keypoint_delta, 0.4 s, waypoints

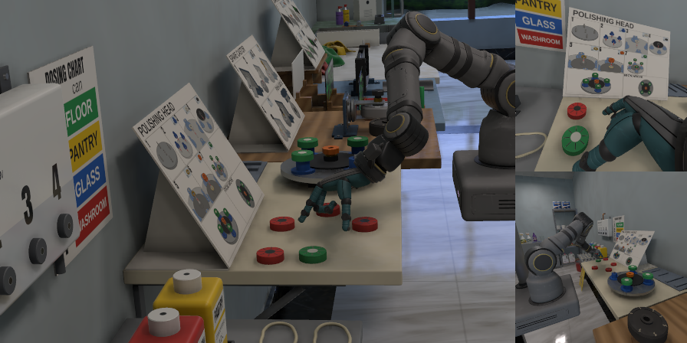R 87 522 1476, -35 82 -45, -79 0 62, 58, tips 13 -9 104, 13 88 104, 5 36 62. Base. Camera 581, -2 27 96, 100 6 0

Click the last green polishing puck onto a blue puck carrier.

R482528478489500509510500492t499510501i500491501m500500499 B500500500
